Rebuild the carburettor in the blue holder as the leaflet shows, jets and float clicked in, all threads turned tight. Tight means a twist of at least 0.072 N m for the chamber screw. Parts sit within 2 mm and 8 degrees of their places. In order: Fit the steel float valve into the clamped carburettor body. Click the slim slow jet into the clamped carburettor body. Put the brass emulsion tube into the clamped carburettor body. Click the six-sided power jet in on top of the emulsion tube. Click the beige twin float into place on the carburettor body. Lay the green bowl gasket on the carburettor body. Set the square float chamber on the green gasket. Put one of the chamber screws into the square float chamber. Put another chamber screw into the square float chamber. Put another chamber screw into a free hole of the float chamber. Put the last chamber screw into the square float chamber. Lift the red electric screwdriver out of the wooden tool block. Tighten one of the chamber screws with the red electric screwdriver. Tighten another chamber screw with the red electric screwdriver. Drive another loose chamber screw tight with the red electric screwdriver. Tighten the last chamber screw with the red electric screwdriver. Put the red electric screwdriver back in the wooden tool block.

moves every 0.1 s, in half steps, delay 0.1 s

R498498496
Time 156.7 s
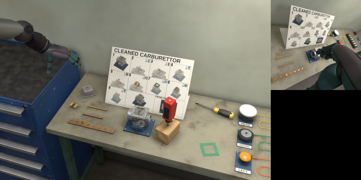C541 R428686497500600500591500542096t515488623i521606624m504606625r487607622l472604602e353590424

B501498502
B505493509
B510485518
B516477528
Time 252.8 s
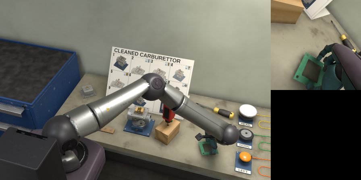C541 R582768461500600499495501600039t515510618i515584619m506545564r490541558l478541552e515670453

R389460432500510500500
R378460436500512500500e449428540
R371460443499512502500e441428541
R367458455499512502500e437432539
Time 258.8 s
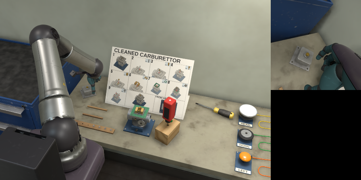C541 R442757554500600500470500595046t515505623i515589624m506543574r490540566l479539560e423644477

R476540547502486501500
R491522523
hold
hold
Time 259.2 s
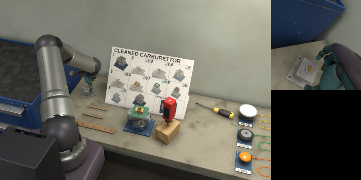C541 R438764562500600501463499593046t515505623i515589624m506543574r490540566l479539560e424651480

hold
R500510497t500501498i500497495
R497520498501498498500t500504493i500495492
R497532498
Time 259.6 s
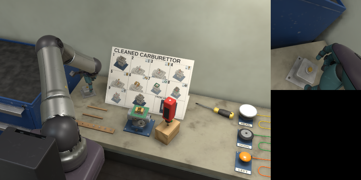C541 R438764563500600501463499593045t516505622i515587622m506543574r490540566l479539560e424652480

R497536498t500504499i500497499
R498530499500500500500t500501498i500500499
R500520497
R501510498i500501499
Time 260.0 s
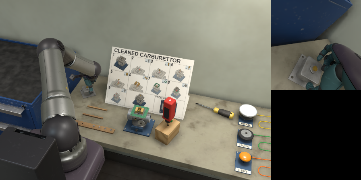C541 R437770563501600501462499592038t516510617i515583616m506543574r490540566l479539560e424656482

hold
hold
hold
Rt500503496i501495493
Rt500505493
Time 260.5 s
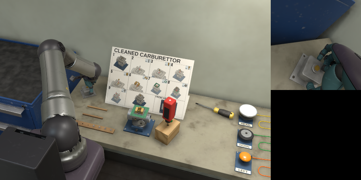C541 R437771563500600501462499592038t516510615i515583615m506543574r490540566l479539560e425657482

Rt500505493i500496494
Rt500504496i500496498
Rt500500502i500498500
Rt500504502i501495499m500500498r500500498l500500498
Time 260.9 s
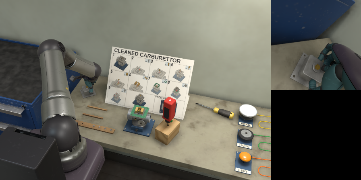C541 R437771563500600501462499592031t516515608i516579608m506543574r490540566l479539560e425657482

Rt500509501i501491498m500500497r500500497
Rt500511499i501490498m500500497r500500497l501500497
R501496496i501491497m500500497r500500497
R503478492500502500500t501509498m500500497r500500497l501501497
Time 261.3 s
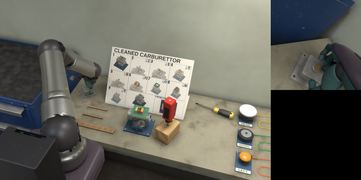C541 R437771563500600501462499592030t515516610i516577609m506543571r490540563l479539557e425657482

R506456485500504500500m500500497r500500497
R519436460502512501500i501491498m500500497r500500497l500500498
R536426430502518501500m500500497r500500497l500500498
R556428402500524500500
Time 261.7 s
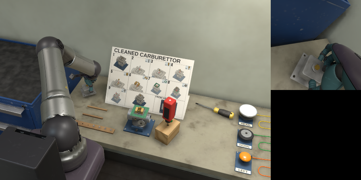C541 R439765560500600501465499594030t515515610i516577608m506543567r491540559l479539554e424648479

R569432387500528500500m500500497r499501498l500501498e493408458
R579440384500528500500e496418458
R586444385500530500500e499428460
R594448388500528500500m500502499r500501499l500501499e510436465
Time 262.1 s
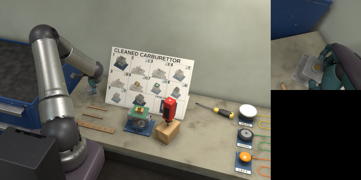C541 R449754543500600502479498598030t515515610i516577608m506543563r490541557l479540552e423633472

R600450390497530500500e518442469
R603452395497528500500
R608454398499530502500r500502499
R614456405500528500500
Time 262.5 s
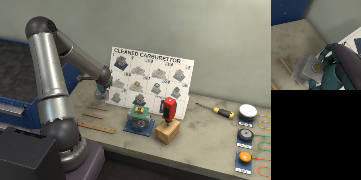C541 R465746526501600501495499600031t515515610i516577608m506545563r490542556l478541551e426624467

R617458407500530500500e545466483
R619460414498528499500e547474487
R623462419500530500500
R628466425500528500500
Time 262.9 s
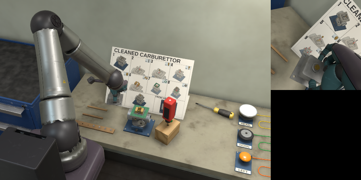C541 R483740512501600501511499599031t515515610i516577608m506545563r490543556l478541551e434619465

R630470433500528500500
R615484447500524500500
R593496461500520500500e548512512
R558502475
